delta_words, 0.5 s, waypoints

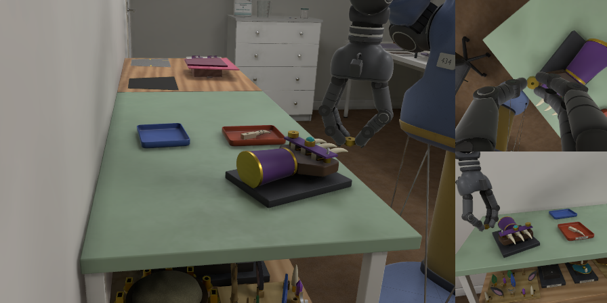R 250 268 848, -1 100 1, -89 -1 45, 13, tips 0 -19 177, 15 18 178, -15 17 178. Camera 1225, 1 34 94, 100 -3 0

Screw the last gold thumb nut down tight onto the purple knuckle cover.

R left 27 up 2 away 61 ccw 27 tipright 1 close 13t500509497i500494498m500492497
